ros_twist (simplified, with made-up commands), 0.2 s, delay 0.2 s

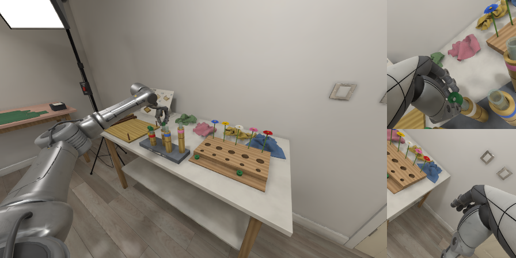R 413 -381 371, 0 0 -100, 100 0 0, 104, tips 9 -10 133, 25 112 135, 7 113 135, -11 113 131. L 757 470 193, 3 3 -100, -98 21 -2, 18, tips 16 -32 134, 27 -67 135, 6 -67 135, -11 -47 60. Base. Head 21 27. Camera 140 33 518, 83 32 -45, 36 -93 0

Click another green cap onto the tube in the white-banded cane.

right_twist: {linear: {x: -0.002, y: -0.001, z: 0.000}, angular: {x: 0.00, y: 0.00, z: 0.00}}
right_gripper: {position: 0.104}
right_thumb: {thumb_x: 0.000, thumb_y: 0.000, thumb_z: 0.000}
right_index: {index_x: 0.000, index_y: 0.000, index_z: 0.000}
right_middle: {middle_x: 0.000, middle_y: 0.000, middle_z: 0.000}
right_ring: {ring_x: 0.000, ring_y: 0.000, ring_z: 0.000}
left_twist: {linear: {x: 0.000, y: -0.002, z: -0.032}, angular: {x: 0.00, y: 0.00, z: 0.00}}
left_gripper: {position: 0.004}
left_thumb: {thumb_x: 0.000, thumb_y: 0.000, thumb_z: 0.000}
left_index: {index_x: 0.000, index_y: 0.000, index_z: 0.000}
left_middle: {middle_x: 0.000, middle_y: 0.000, middle_z: 0.000}
left_ring: {ring_x: 0.000, ring_y: 0.000, ring_z: 0.000}
cmd_vel: {linear: {x: 0.000, y: 0.000}, angular: {z: 0.00}}
head: {pan: 0.00, tilt: 0.00}
